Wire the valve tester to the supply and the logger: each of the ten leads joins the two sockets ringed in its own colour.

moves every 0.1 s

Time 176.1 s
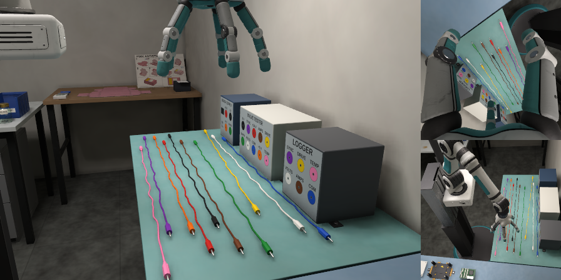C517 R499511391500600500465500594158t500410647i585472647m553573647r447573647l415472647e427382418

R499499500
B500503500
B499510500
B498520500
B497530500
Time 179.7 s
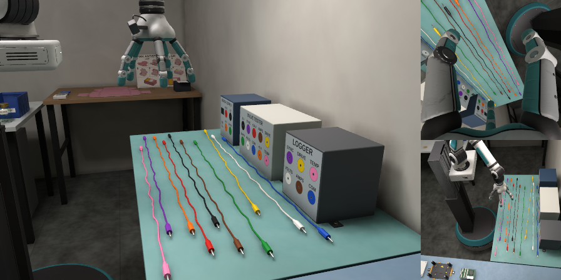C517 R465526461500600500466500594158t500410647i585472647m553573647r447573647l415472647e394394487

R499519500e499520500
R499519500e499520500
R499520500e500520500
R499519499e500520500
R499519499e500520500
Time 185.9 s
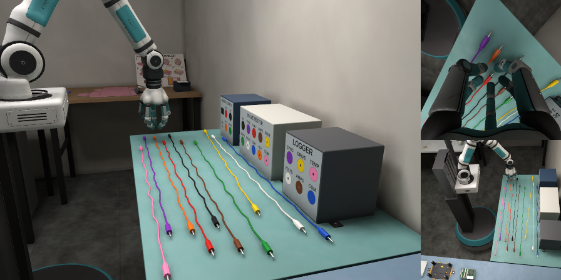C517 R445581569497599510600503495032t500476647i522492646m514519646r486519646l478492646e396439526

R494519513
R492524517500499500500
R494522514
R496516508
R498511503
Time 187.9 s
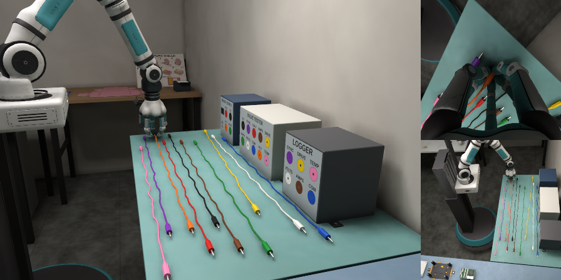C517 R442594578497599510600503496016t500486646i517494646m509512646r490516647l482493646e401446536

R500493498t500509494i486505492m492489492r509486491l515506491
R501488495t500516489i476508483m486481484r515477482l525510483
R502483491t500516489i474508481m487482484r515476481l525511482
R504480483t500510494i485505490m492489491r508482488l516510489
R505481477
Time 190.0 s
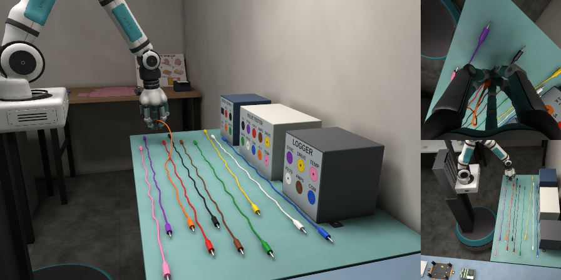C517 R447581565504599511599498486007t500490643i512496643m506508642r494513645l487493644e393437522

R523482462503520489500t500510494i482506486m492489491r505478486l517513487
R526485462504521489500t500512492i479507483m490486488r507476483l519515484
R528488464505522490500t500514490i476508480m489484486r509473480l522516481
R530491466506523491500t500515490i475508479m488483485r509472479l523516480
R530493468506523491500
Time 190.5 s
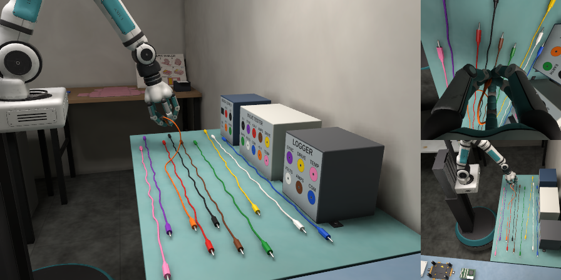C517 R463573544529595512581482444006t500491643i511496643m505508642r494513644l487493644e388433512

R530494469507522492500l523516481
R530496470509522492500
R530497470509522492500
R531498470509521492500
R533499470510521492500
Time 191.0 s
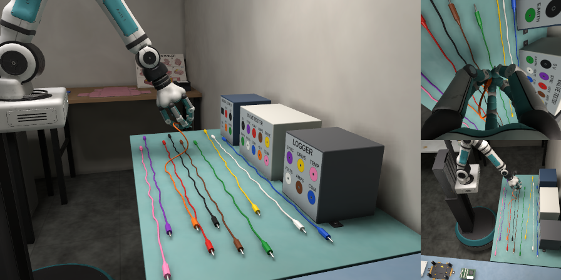C517 R480571529547588511549485414006t500491643i511496643m505508642r494513644l487493644e392434508

R533501469511521492500
R534503467511520491500i475508478l523517481
R536504467511519490500
R537506467511517489500r508471479
R538508466511514488500
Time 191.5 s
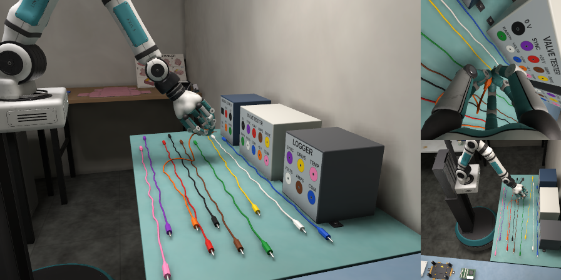C517 R500573512564576508513499401006t500491643i511496643m505508642r494513645l487493644e405440503

R538511466511509488500
R537513466511504487500i474508477m489483486l523518480
R534515467512500487500
R531517469512498488500
R524515476511497490500
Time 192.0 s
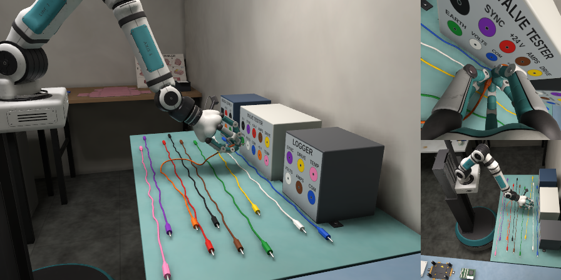C517 R520580495580557518508520402006t500491643i511496643m505508642r494513645l487494644e423454491

R515511484508497493500
R507505492504498496500t500511494i477507481m492486490r505473482l519517484
R502501497502499498500t500507496i482506485m495490494r501476486l514516488
hold
hold
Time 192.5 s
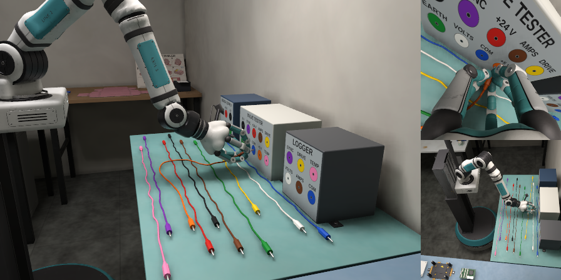C517 R525584491583550526513527405007t500491643i511496643m505508642r493513645l486493644e428461485

hold
hold
hold
hold
R499498501i481506485m495491494l515517487
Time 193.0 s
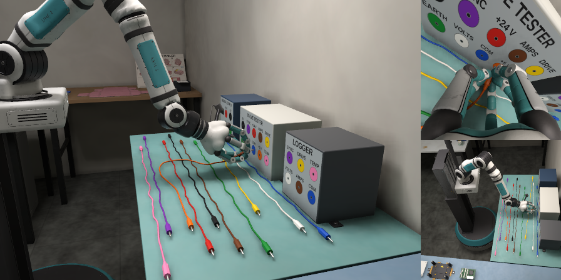C517 R525584491583550525513527405007t500490643i511496643m505508642r493513645l486493644e428461485

hold
hold
hold
hold
hold
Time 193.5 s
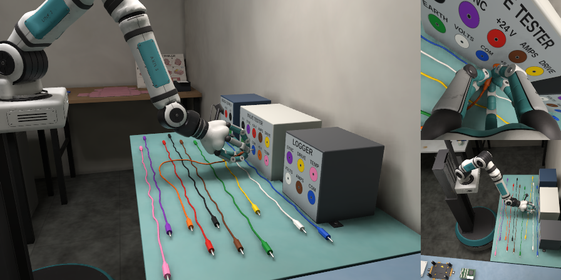C517 R525583491583550525513527405007t500491643i511496643m505508642r493513645l486493644e428461485

Ri481506484r502475485l515518487
hold
R502499498499500504500
R505498496497501509500
R506496495496501512500
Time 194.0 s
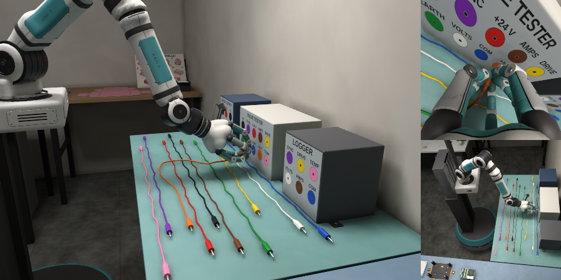C517 R526583490580556524511526404007t500491643i511496643m505508642r493513645l486494644e427460486

R506497495497502512500
R506499496498502508500
R505503498
R503504498
R502503499
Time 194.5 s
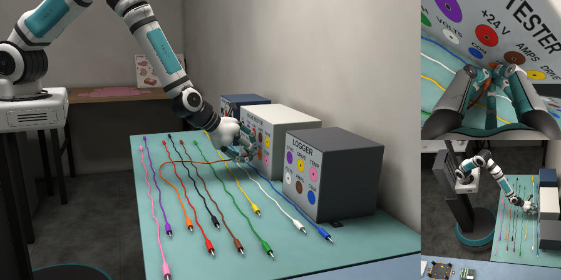C517 R529585488573566521506524403007t500491643i511496643m505508642r493513645l486494644e427459487

R502501499500500500500m496491495l515519487
R502501500t500509495i478506481m494489492r504472482l518520484
R503500500t500511493i476507479m493486490r506470479l521521481
R503499501t500512492i475507477m492485488r507469477l522521479
R502498501t500508496i479506482m495489493r504473483l517520484
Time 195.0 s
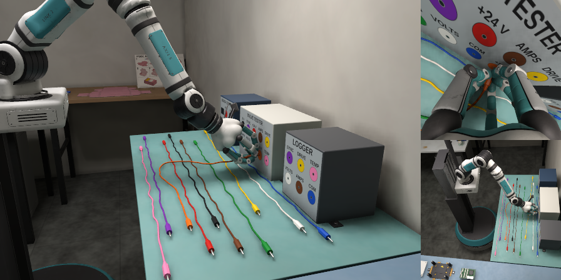C517 R530585488572566521506524403006t500491643i511497643m505508642r493513645l486494644e428460487

R502498501t500508495i478506481l518520484
R502498501t500511493i476507478m493486490r506470479l521521480
Rt500513492i474508476m491484488r508468477l523521478
hold
Ri474508475r507469478l522521480
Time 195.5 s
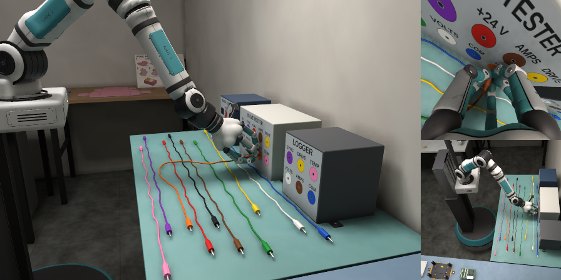C517 R531585488572566520506524403006t500491643i511497643m505508642r493513645l486494644e428460487

R501498501t500514491i472508473m490482486r510467474l525522476
R500499501501500494500t500520485i466510464m485476477r515462464l532524466
R499501501503500488500i466510462m485475476r515462463l533524465
R498501500504500484500t500520485
R498500500504500483500i466510462r515461463l532524465
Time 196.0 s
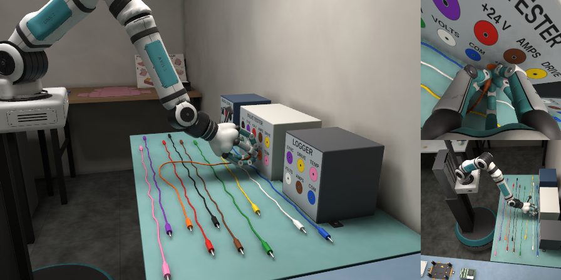C517 R531586488583552523510527404006t500492642i510497642m505508642r493513644l487494644e430463485

R498499500504500482500
R500500500504500482500t500520484i472508474m485474474r514462463l532523464
R500500500505500483500
R500499500505500483500i472508474m486473474l531523466
R501497500502500492500
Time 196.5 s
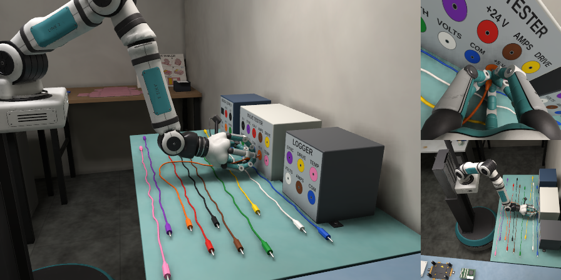C517 R530586488593526525517530406005t500492642i508498640m505508642r494513644l488495643e436475481

R503496501498500505500t500523481m481473469r520468466l534513468
R505495502497500511500
R507495502497500512500
R508496502498500506500
R508498502500500498500
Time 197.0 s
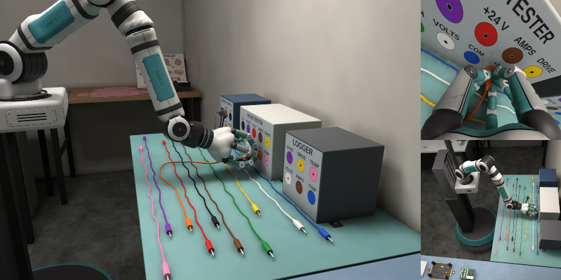C517 R531586489589539524513528405005t500492642i508498640m505508642r495513643l489494643e433469483

R509500502502500492500
R511500502503500490500
R512499502502500492500
R513499503
R515499503
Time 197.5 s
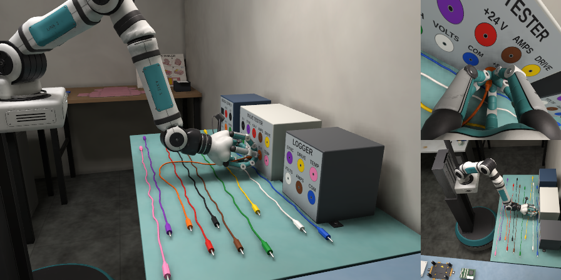C517 R532586489593529524516530406004t500493642i508499640m504508642r495513643l489493642e436474482

R517499504
R517499504
hold
hold
R506500502
R501499501500500500500
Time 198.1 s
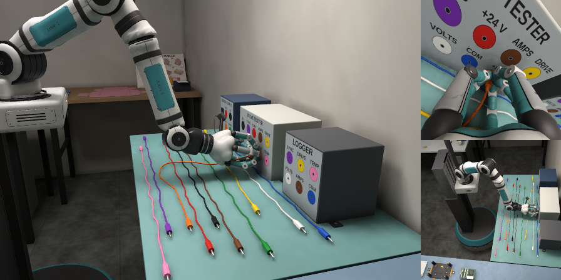C517 R533585489593528524516530406004t500493642i508499640m504508641r495513643l489493642e436474483

R499499500
R499499500
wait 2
R499499500t500519485i475507478m484476475r517470472l529514474
R498499500t500506495i489503492m493488490r508483488l515509489
R497499500t500490503i508497504m505505502r496500500l496502501
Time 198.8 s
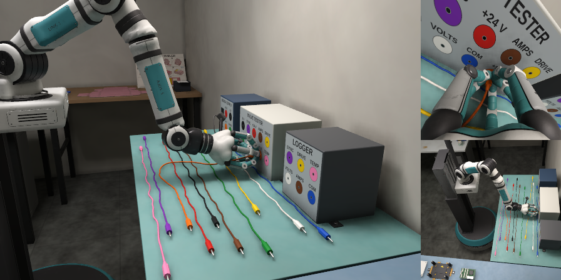C517 R533585489593529524516530406005t500492642i508498640m505508642r495513644l489493643e436473483

R495498499t500484505i515494506m509511505r491506503l488500504
R490494498t500486504r490507503l487500503
R485491497r491506503l488500503
R481486496499500500500r497503501l496500501
R477483497497500501500r500500501l501500500
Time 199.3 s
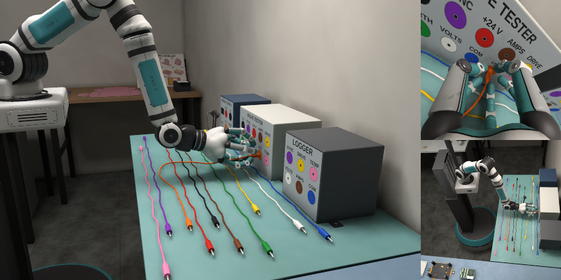C517 R527582488593529524516529406032t500476646i522493646m513519647r484520647l475493647e433469482

R475482503492501504500r501499500l502500500
R473483509487501507500
R470485516482500509500
R468488521479498511500
R466492525478496513500
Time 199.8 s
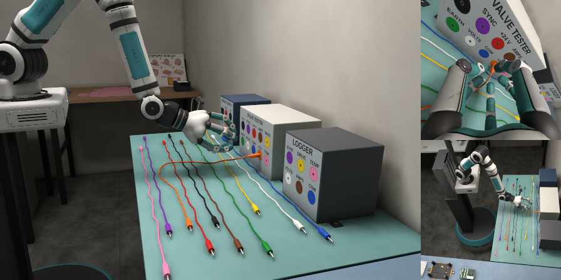C517 R512574494588546514514505401032t500476646i523492646m514519647r485520647l477493647e419451491

R465494526479495514500
R463495527481492514500
R462497528482490515500
R461499527484488516500
R462500527486486515500
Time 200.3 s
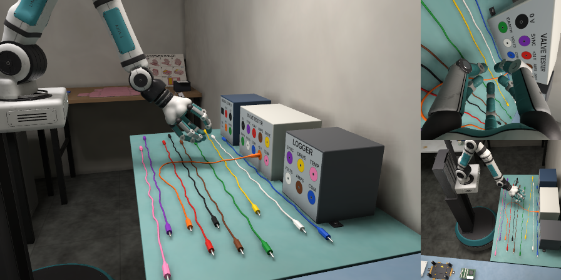C517 R491573508570571506532476408032t500476646i523492646m514519647r485520647l477493647e401438502

R464502525487484514500
R466503523488482514500
R468503520489480513500
R470503518490479512500
R470504517491479511500
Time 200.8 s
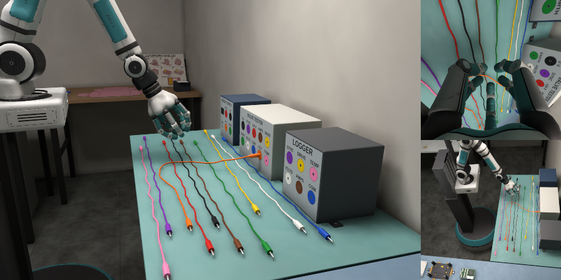C517 R472576520548587508567470432032t500476646i523492646m514519647r485520647l477493647e391433506

R470504517491479511500
R470504517492479512500
R469505516493478512500
R467505515494479513500
R465505514495480514500
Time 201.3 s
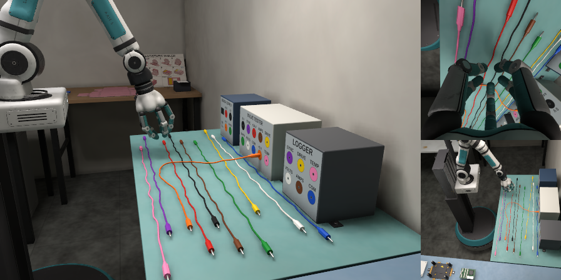C517 R454579529524597509593480469032t500476646i523492646m514519647r485520647l477493647e387432508

R465506513498482515500
R466506511499485515500
R474504508500489512500
R483502504501494509500
R492501501
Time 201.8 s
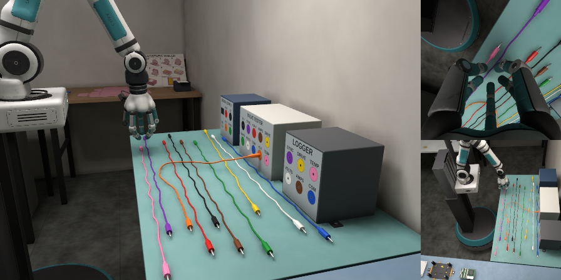C517 R438581535499600509600502493032t500476646i523492646m514519647r485520647l477493647e388433510

hold
R499500499
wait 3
R500499499
hold
R500499498
R500500498
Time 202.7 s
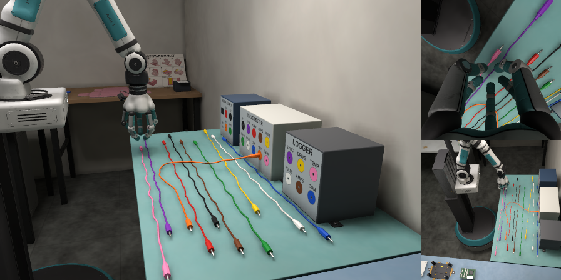C517 R438582535498599510600503493032t500476646i523492646m514519647r485520647l477493647e389433510

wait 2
R500499499
R500500500
R498504503
R496509507501499500500
R495517513
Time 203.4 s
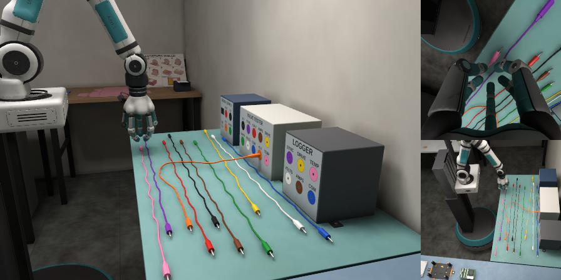C517 R437584536498599510600503494032t500476646i523492646m514519647r485520647l477493647e391434512

R494522517
R494520514
R496515508
R498511503
R499508501
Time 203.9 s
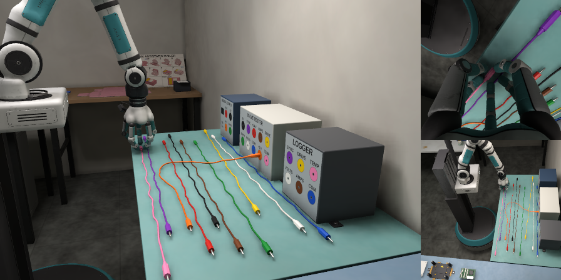C517 R435594543498599510600503494032t500476646i523492646m514519647r485520647l477493647e399438518

R499505500
R499502500t500501500i499501500m499498500r502498500l502500500
R499501500t500505500i496502500m497496500r504496500l505501500
R498500501m497496500r504496500
R498500502t500505500i496501500m497496500r504495500l505502500
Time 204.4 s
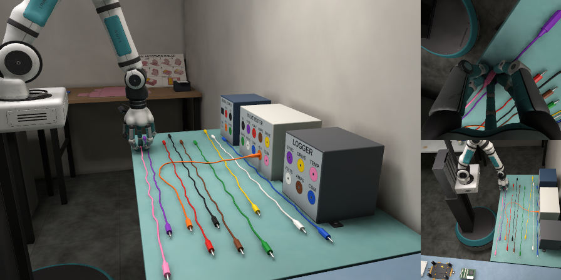C517 R435595544498599510600503494025t500480646i521494646m512516647r488517647l480493647e400439519

R498500502t500505500i495501500m497496499r501499499l501500499
Rm498497500
R499500500t500501499i498500499m499498499r503496498l504502498
R500498499i499500499m499498499r504495498l506502498
R500495499
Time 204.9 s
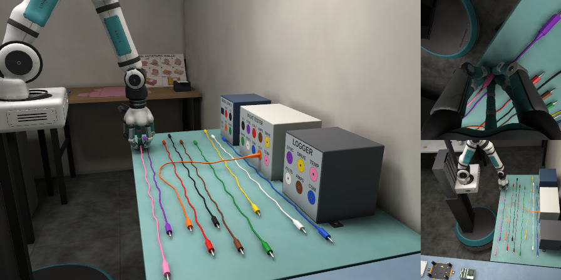C517 R434595544498599511600503494017t500484646i517494646m509512646r490516647l482493646e400439520

hold
Rl503502499
R499499499i498501499
hold
hold
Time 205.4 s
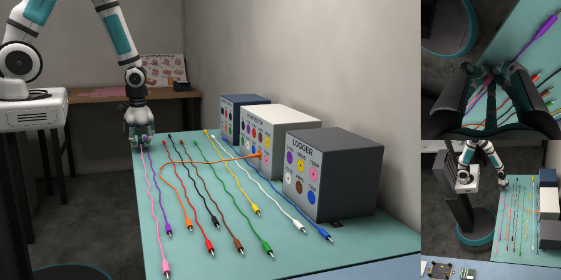C517 R435594545498599511600503494016t500484645i518494646m509511646r491515647l483493647e399439519

R499497499t500502499i495502497m498497498r502494497l505503497
R499493498t500509495i485505491m492489492r509485491l515507491
R500488495t500517490i475508483m486481483r515477482l525510482
R502483490t500518488i471510478m484478479r517474477l529512477
R504481482i476508482m485481482r514475479l526513479
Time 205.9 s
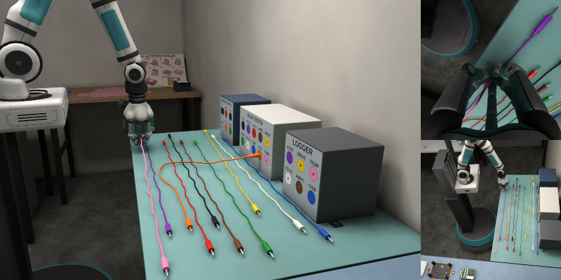C517 R435589543498599511600503494006t500489642i512495643m506507642r495512644l487493644e395436516

R506482478t500515490r513476480
R504488484l525513480
Ri477508481r512476480
hold
hold
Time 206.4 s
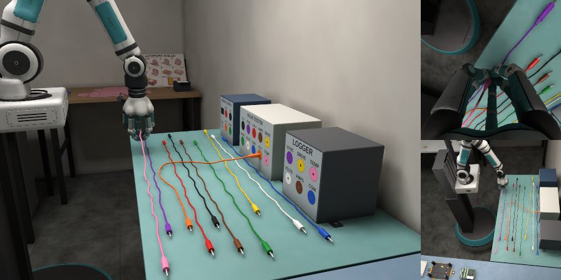C517 R436584537498599511600503494006t500490642i512496643m506507642r495512644l488493644e391434512

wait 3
Ri476508480m485482483r511475480l525514480
hold
hold
R505494497500502498500
R512489494500505495500
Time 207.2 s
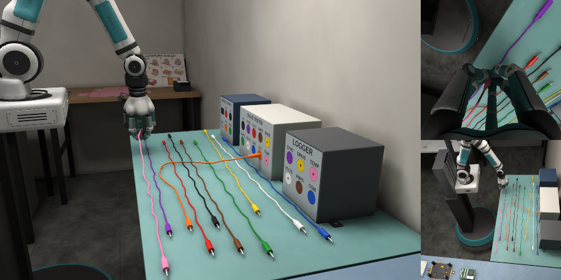C517 R438583536500599510600501492006t500490642i511496643m506507642r495512644l488493644e390433511

R522481490500510491500l524515480
R531474487501515488500
R537471483502519486500
R540472480503521485500
R540476479504522486500i475509479m485483483r510474480
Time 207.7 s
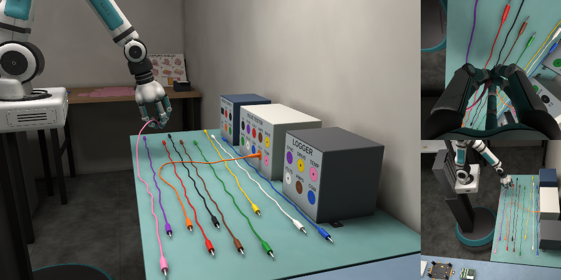C517 R458570528526596510590479461006t500490642i511496643m506507642r495512644l487493644e380430506

R538479479505522487500
R536483478507522489500
R534486478508523490500
R533490477509523491500
R532492477510523491500m486483484l524516480
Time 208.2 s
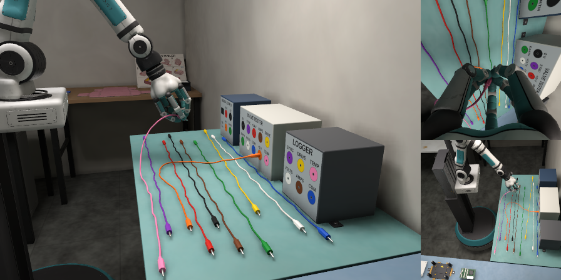C517 R478562517547588507560474424006t500490642i511496643m506507642r495512644l487493644e381430503

R531495476510523491500
R531498476511522491500
R531500475511522491500
R530502474512522491500
R531506473513521490500t500514491i475508478r509473481l524517480
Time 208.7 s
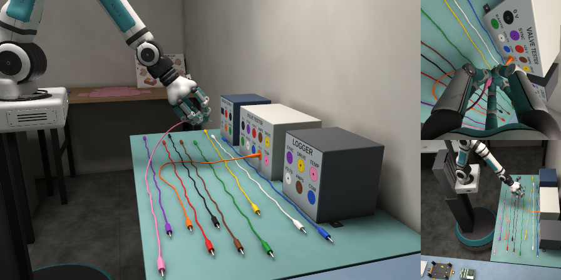C517 R495561504563578501519486403006t500490642i511496643m506507642r495512644l487493644e391433501

R533509472514519490500
R535514470513516489500
R536518469512513488500
R536523469512506488500
R536527470512500488500
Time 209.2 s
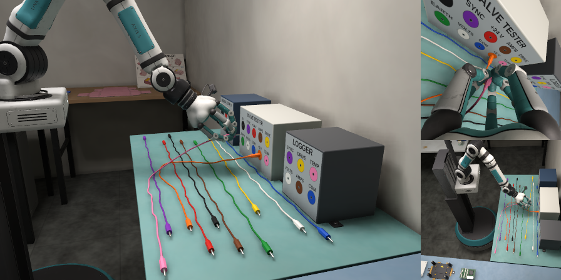C517 R516571488578563504497509400006t500490642i511496643m506507642r494512645l487493644e411444494

R533530472512495489500i474509477r509473479
R529530476512492490500
R520524483510493493500
R512516490507495496500
R505506496503497498500
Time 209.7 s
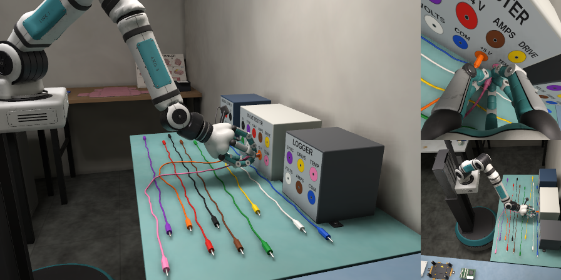C517 R528584479583551522509527404006t500490642i511496643m505507642r494512644l487493644e428462480

R500501499m486483485r509472479l524518479
hold
hold
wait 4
R499498501
hold
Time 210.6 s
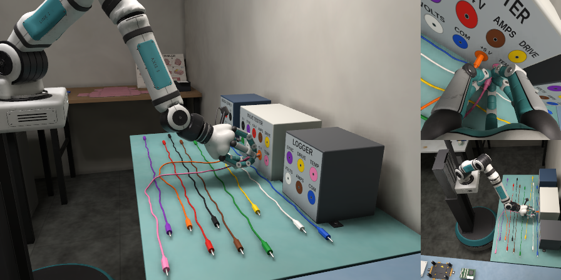C517 R528583479583550523510527404006t500490642i511496643m505507643r494512644l487493644e428463479

hold
Ri474508476m487484485l524519479
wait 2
R502499497499500504500
R505498495498500508500
R506497494497500510500
R505499494497500510500
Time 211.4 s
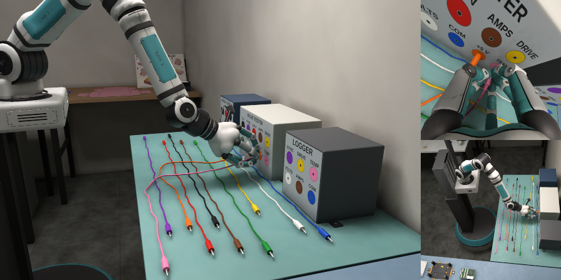C517 R530583477578559521507525403006t500490642i511496643m505507643r494512644l487493644e427461480

R505501496498500507500
R505503498t500513491m487484486r508472479l524520479
R503504499
R502503500
R502501500
